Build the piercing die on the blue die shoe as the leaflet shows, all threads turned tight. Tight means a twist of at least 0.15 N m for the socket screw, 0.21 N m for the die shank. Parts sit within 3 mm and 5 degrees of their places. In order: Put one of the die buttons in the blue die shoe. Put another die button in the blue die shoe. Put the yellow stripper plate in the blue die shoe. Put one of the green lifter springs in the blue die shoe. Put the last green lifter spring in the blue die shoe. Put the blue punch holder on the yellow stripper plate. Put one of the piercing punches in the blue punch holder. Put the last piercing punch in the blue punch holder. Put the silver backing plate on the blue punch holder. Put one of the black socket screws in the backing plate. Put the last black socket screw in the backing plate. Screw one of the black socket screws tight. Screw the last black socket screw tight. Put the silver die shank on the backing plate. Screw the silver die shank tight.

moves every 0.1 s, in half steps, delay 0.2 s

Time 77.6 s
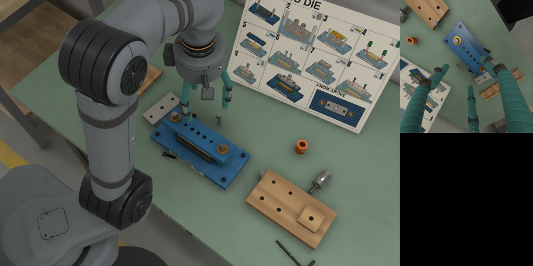C561 R494688378500600500439500421089e467594330

R528594539
R514604522
R507602510
R503588505
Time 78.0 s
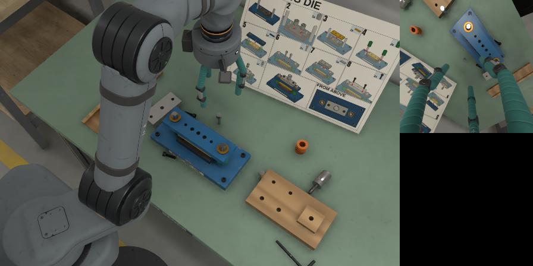C561 R502697389499600499439499421089e474600343

R502564503
R501538502
R500516500
hold
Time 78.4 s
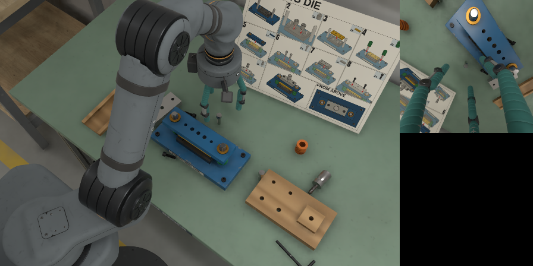C561 R503716390500600499439499421089e479606350

hold
hold
hold
hold
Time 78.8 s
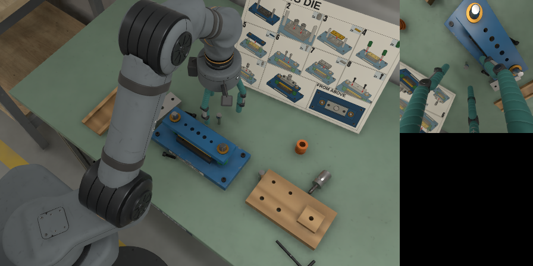C561 R503718390500600500439500421089e480607351

R501500502
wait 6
R500500500500500500460
R500500500500500500460
R500500500500500500460
